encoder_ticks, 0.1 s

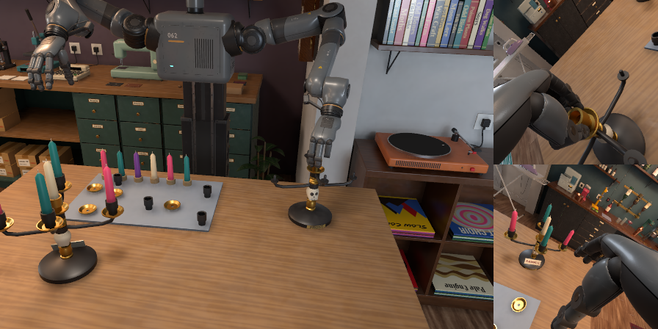R joints 49 118 -47 139 73 -41 66, 523 -300 1254, 15 13 -98, 99 -8 14, 96, tips 17 -13 122, 29 106 123, 6 107 125, -18 107 121. L joints 2 109 -28 113 100 -22 1, 505 463 1062, 0 -1 -100, -97 26 -1, 22, tips 18 -25 123, 25 -63 125, 6 -63 124, -13 -42 57. Torso joints 796. Camera 1568 351 1557, -89 -8 -44, -11 99 3
2603,3393,1519,3629,2878,1579,2800,96,17,-13,122,29,106,123,6,107,125,-18,107,121,2070,3294,1731,3332,3181,1798,2060,22,18,-25,123,25,-63,125,6,-63,124,-13,-42,57,796

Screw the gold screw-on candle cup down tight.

2603,3393,1519,3630,2878,1578,2800,96,17,-13,122,29,106,124,6,107,125,-18,107,121,2094,3249,1764,3263,3388,1698,1743,7,20,-59,110,23,-43,118,6,-47,117,-13,-43,56,796
